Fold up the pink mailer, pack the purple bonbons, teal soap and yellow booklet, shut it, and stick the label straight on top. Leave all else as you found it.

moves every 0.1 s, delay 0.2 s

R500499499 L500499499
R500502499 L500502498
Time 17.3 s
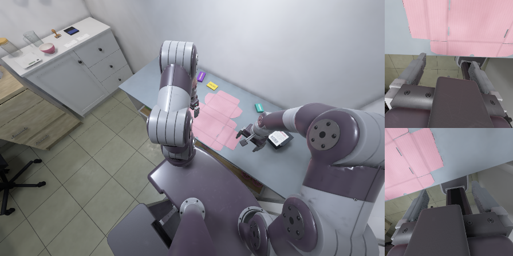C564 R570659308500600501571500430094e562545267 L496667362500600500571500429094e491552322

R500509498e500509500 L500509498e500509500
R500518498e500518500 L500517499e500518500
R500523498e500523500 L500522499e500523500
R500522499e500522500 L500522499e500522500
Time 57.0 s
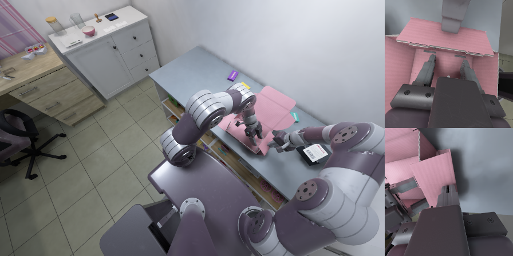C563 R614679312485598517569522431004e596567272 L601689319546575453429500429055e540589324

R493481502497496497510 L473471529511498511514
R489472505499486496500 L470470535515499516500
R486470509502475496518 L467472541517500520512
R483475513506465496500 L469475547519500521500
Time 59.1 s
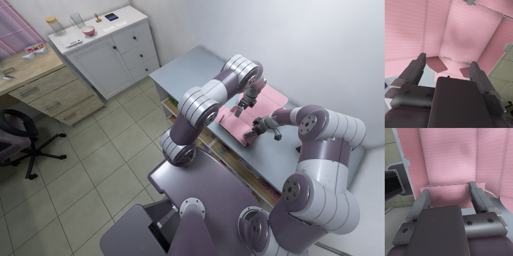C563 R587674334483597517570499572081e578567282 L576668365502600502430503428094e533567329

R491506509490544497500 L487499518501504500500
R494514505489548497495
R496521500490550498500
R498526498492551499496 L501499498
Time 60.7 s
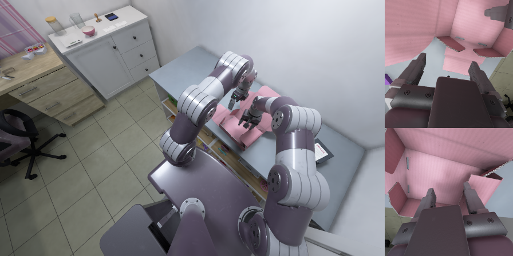C564 R582678343503600501588498452062e569575291 L569668377502600502425503433094e529568334

R491512495500519501500 L499499491500502500500
R494523493500510501500 L505500488500503500500
R497530492500505501500 L508501487500503500500
R496536490500504501500 L508502488500503500500
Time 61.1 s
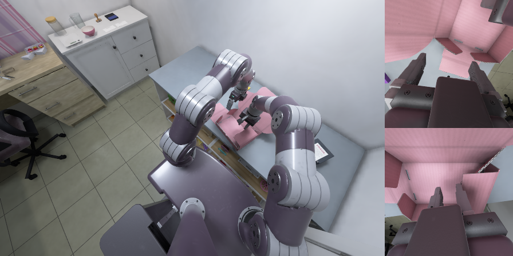C564 R578678343500600501568501426030e568575291 L566667375503600502425504434094e528566333

R501500501500500500500 L501500501500500500500
R501500501 L498500506
hold
hold
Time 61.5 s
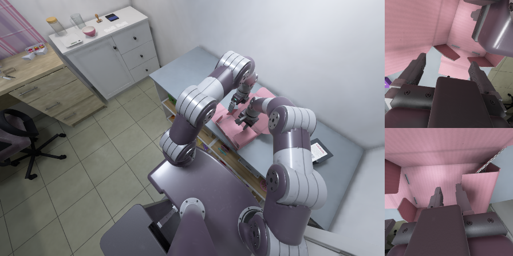C563 R579679344503600500565498424030e568577293 L569667373503600503423504436094e530566333

hold
R499503498
R499502498
R500501498
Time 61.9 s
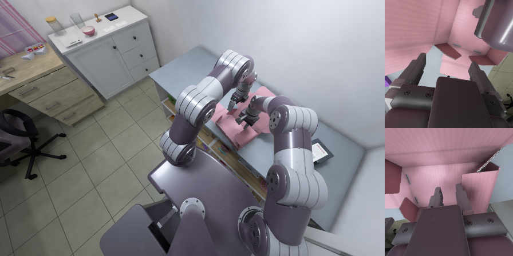C564 R579679344502600501565500424031e567576292 L568667373503600502423504436094e529566332

L494499502500501500495
L476500510499504501500
L460502518499507502494
L455508521499508502500
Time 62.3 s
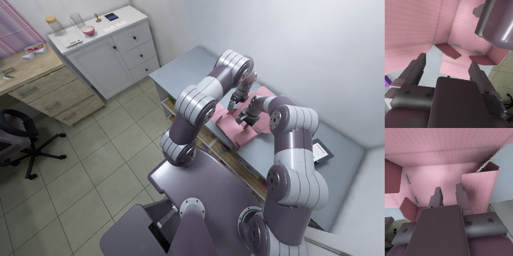C564 R579678344502600502565500424031e567576291 L567667373503600502423503436090e528565332

L459516517499506502500
L471528510499504501500
L481537504500502501496
R500502498 L487543500
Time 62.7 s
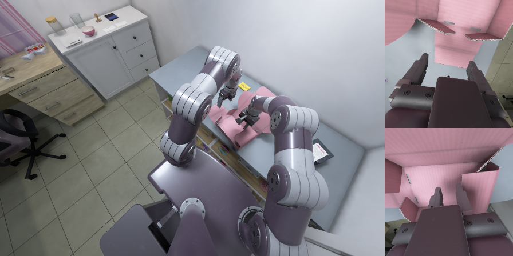C564 R579678344501600502565500424031e568576291 L550671381500600500417500444084e521566338

L490541499
L493535499
L495526499
L498518499
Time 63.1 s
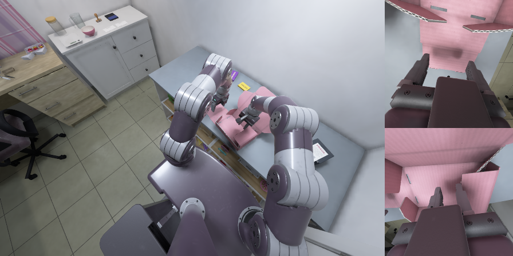C564 R579678344501600502565500424031e567576291 L544688382500600499416499446080e520577344

L500512498
hold
R500498498 L500505498
R500484498
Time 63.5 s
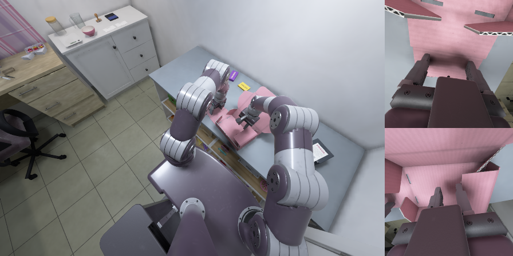C564 R579678344501600502565500424031e568576292 L543696383500600500416500446079e521583346

R500470499
R500462500
R500461499
R500462500
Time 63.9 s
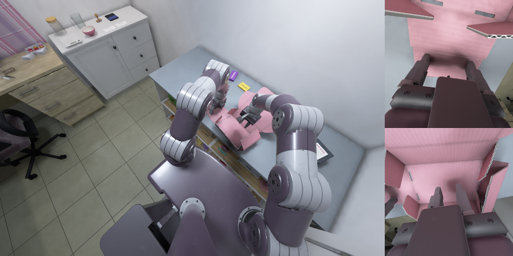C563 R579672344501600502565501424030e567571290 L543696383500600500416500446079e521583347

R502467497499500500504 L501505497500499500500
R508481490499499500500 L503505494500498500500
R514494483499498501504 L506505490500497500500
R517500479 L511505483499495500500
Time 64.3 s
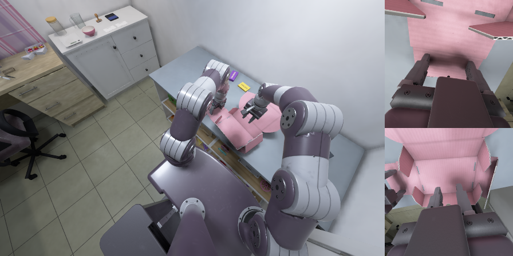C563 R579657344501600502565501424035e567563285 L543696383500600500416500446079e521583347

R517500478500498500504 L515505477499493500500
R516500478500498500500 L517505473500492500500
R516499479499498500504 L518505472499491500500
R516500479499498501500 L517505473499491499500
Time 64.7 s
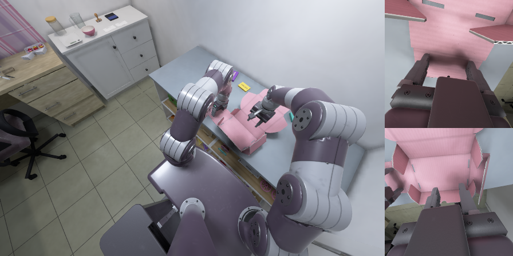C564 R585656336500600501567501426043e570558280 L547696378500600500420500440081e524582343

R517500479499498501504 L515505475499493500500
R517500479499498500500 L512505480499495500500
R514500481499498500500 L508505485499497500500
R508500489 L504505491499498500500
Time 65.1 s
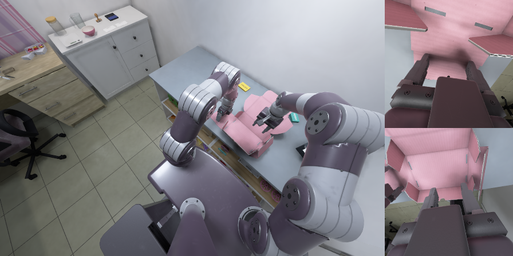C564 R592656328499600501569501428051e574555276 L553696369500600500427500431080e529580339

R503500496500499500500
hold
hold
hold
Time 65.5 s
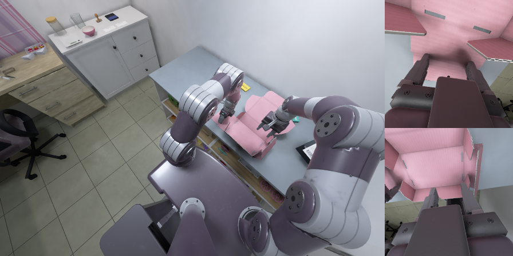C563 R596656323499600500571501429051e576554274 L556696366500600500429500429080e530580337

R500499500
R501499499
hold
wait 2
R500521498500500500503 L502505493500498500500
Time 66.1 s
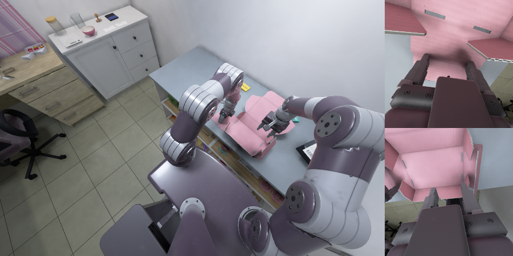C564 R596656323499600500571500429051e576554274 L556696366500600500429500429080e530580337

R501542498500500500506 L505506488500496500500
R501552498 L507506486499495500500
R502551498501500500503 L508506485499495500500
R501552497 L507506486500495500500
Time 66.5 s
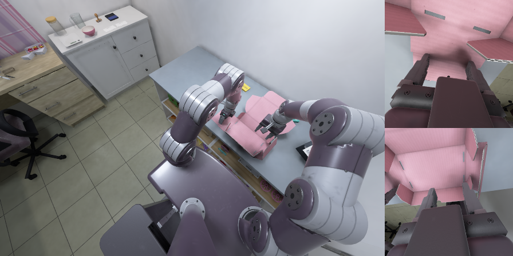C564 R596665323499600500571500429057e578558277 L557696364499600501431500428080e531580336

R501550498 L506503488500496500504
R500541498500500499500 L505489492
R500531498 L504471497499499500508
R499521498 L504457502
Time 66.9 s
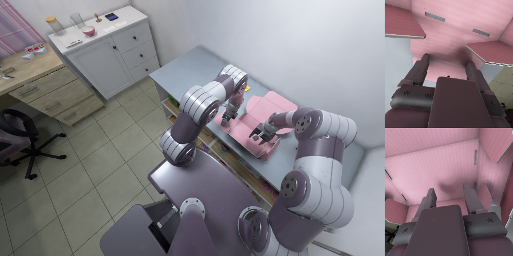C564 R597686322499600500571501429060e581573284 L559696360499600501436500423080e533579334

R499515498 L504455502500500499504
L508457502
R500507499 L515461502500501500500
L527472501500503500500
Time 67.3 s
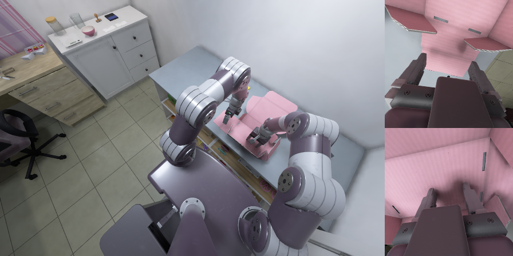C564 R597695322500600500571500429059e582580287 L561682360500600500436500423092e530569330

L537482499501505499500
L541491497501506499500
L540497497501506499500
L526500497
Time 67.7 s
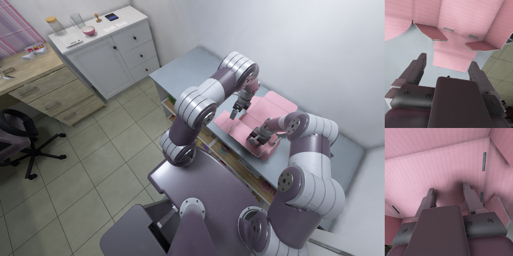C563 R597695323500600500571500429059e582580287 L571669361501600501433502425092e532564328

L510500499
hold
L500499500500500499500
R499507499 L500501500
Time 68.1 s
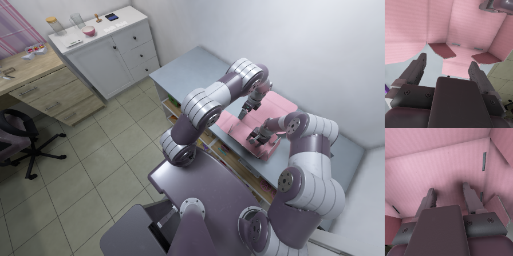C563 R597695323500600500571500429059e582580287 L582668360501600502430503429092e537568327

R499508499 L501510503499500501500
R498508500 L502520505497500502500
R498509500 L501523504497500503500
L498521500497500503500
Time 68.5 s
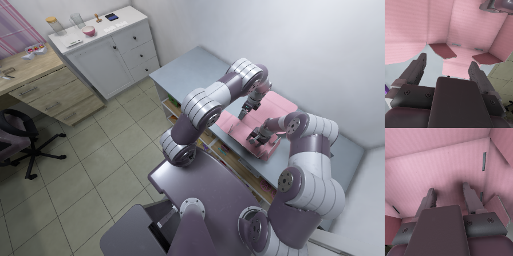C563 R597695323500600500571500429059e582580288 L582670361502600502430502429092e538569327

L494516495497500503500
L491510491497500503500
L490503490496500504500
L490499490495500505500
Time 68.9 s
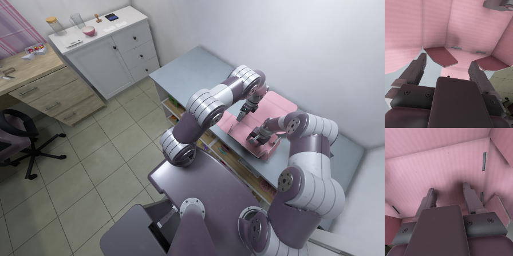C563 R597695323500600500571500429059e582580288 L581679361497600497430496429092e541577331

L488499489494500505500
L486501487494500505500
L485503486495500505500
L484506485496500504500
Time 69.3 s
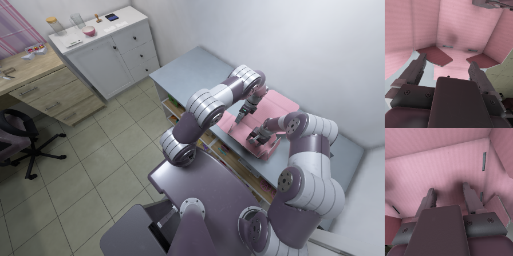C563 R597695323500600500571500429059e582580288 L578678357492599492430489429093e540576330

R498508500 L485509485
R498507500 L486511487499500501500
R498506500 L489513491503500498500
R498505500 L492513496506500495488
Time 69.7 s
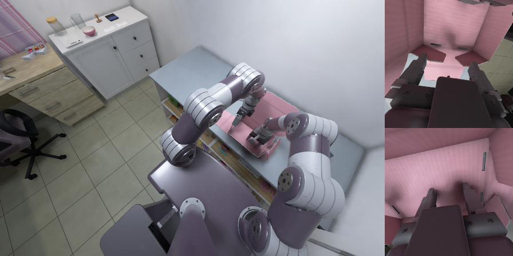C563 R597695323500600500571500429059e582580288 L573678352489599489431485430092e539573329

R498504500 L497512499505500495500
R498503500 L501512498503500496478
L505512494503500497500
L508511490502500498492
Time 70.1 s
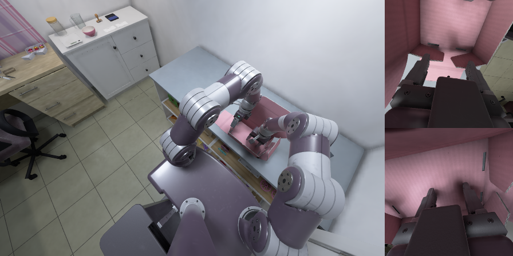C563 R597695323500600500571500429059e582580288 L571680350496600497430495429078e536569326

R498503500 L509512487501500499500
R499499499500500501475 L508511489500500499508
R501480497502500503500 L504510492
R504458495504500505460
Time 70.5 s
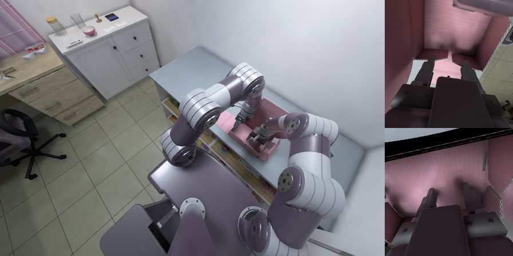C563 R597695323500600500571500429058e582580288 L575681348500600501430501429057e538569323

R507445493505500505483
R510443491504500505491
R513445489503500504500
R516448487503500504500
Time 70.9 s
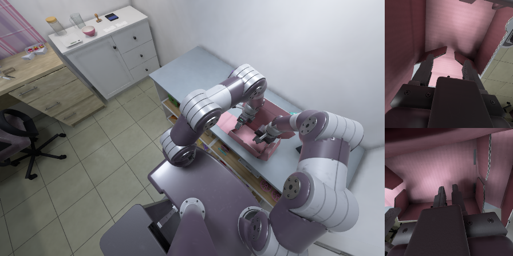C563 R598681321495600506571507430016e583568281 L576681346501600501429502429063e538569322

R523460480503500504500
R532473473504500505500
R538489468504500506500
R540502467505500506503
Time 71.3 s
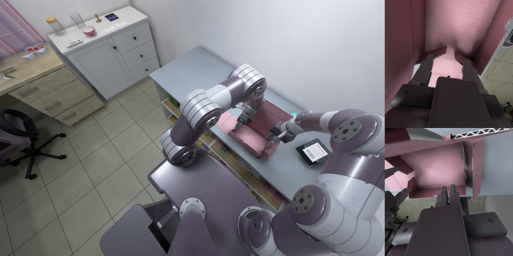C563 R605661315490599511570515430008e585554269 L577681346502600501429502429063e539570322

R534521471506500506503
R525533478506500506496
R513525488504500504500
R504510495
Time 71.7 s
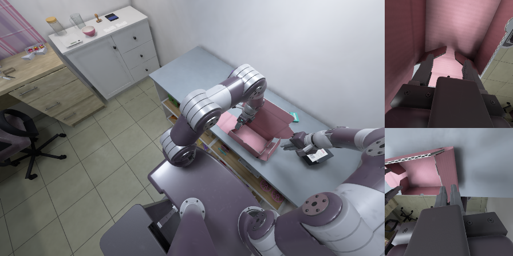C563 R621661302481596518568526432011e596555260 L576681346502600501430502429064e538569322

hold
hold
R499499501
hold
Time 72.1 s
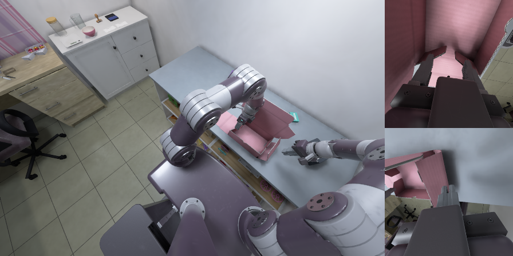C563 R624668298477595522567532433004e602561259 L576681346502600501430502429064e538569322

hold
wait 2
R498499502
hold
hold
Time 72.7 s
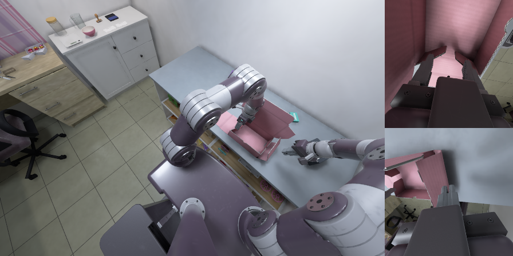C563 R624668298478595522567531433004e602560259 L576681346502600501430502429064e538570322

R499500500
hold
R499503501
R498519502502500502500
R496537503505500505500 L496510499
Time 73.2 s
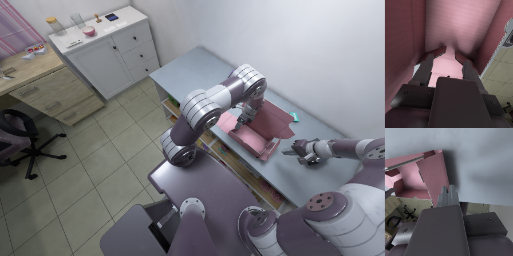C563 R624668299478595522567531433004e601560259 L576681346502600501430502429064e538570322

R497541502506500506500
R498534502506501505500
R495518506506501505500
R490505510506500505500
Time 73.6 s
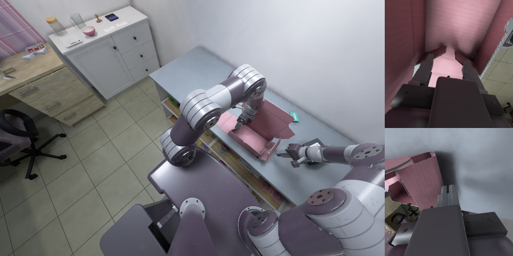C563 R623682300471592527565540435004e607571261 L576681346502600501430502429063e538570323

R486494513505500504500
R485490515504500504500
R487490512503500504500
R491490509503500503500
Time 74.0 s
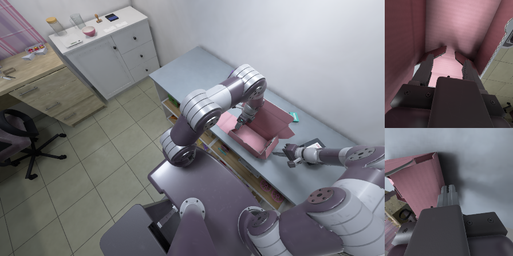C563 R619683304466587535562549438004e609575262 L576681347502600501430502429063e538570323

R492491508
R491493509
R489495510498500498500
R488496511496500496500
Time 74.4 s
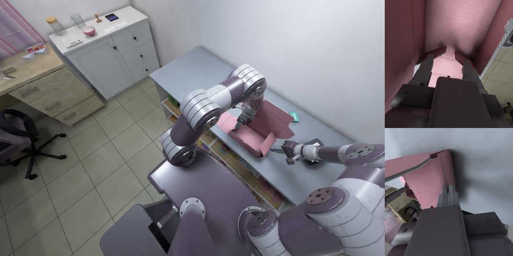C563 R615679307463585537560553440004e607573262 L576681346502600501430502429063e538570323

R489499510494500495500
R491501508493500494500
R494504506491499491500
R495506504489499489500
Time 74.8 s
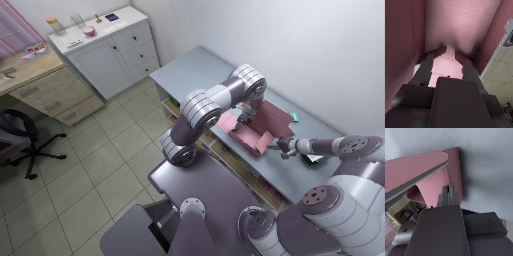C563 R611678311468589532563545437004e602570266 L576681346502600501430502429063e538570323

R496508502485500486500
R496510501482500484500
R497510501481499483500
R497511500482499483500
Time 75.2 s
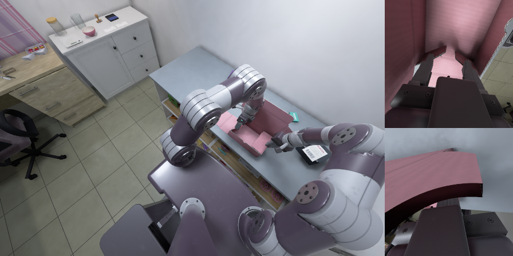C563 R611679312486598515569521430004e595567272 L577681347502600501430502429063e538570323

R498510500489499489500
hold
R498509500499500501500 L496510499499500502500
hold
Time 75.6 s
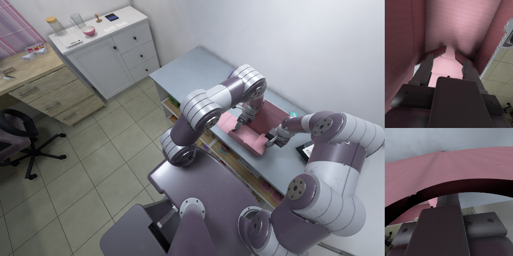C563 R611679313506600496571493429005e587567279 L577681346502600501430502429063e539570323

hold
R498509500503500505500 L496503499
R498509499507500508500 L498496496497500500492
R499508499508500509500 L510486482489500491500
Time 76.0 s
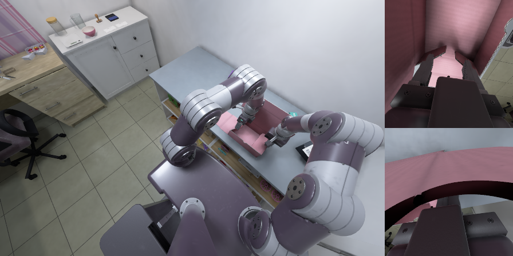C563 R611679313505600496570493429006e587567280 L577681347502600501430502429063e539570323

R499508499507500508500 L526477468480500481500
R498508499507500508500 L538480460475500474500
R498507500507500508500 L544489458473500472500
L546499459476500474500
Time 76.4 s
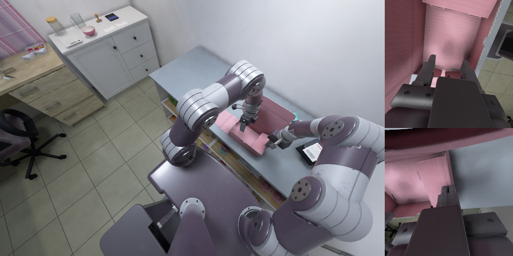C563 R611679312495600506571508430005e590566276 L583675337518597482430500429055e536566322

L541507464480500478500
L527513476488500486500
L513514488
L504509496
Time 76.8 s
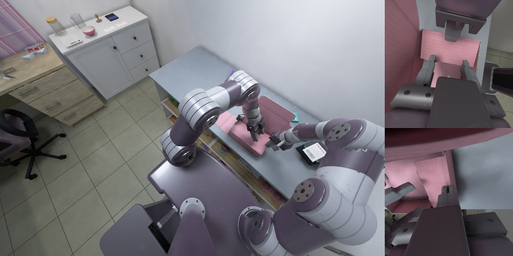C563 R611679312489599511570515431004e593566274 L599676320545577454429500429055e537576323

hold
L500500500
hold
hold
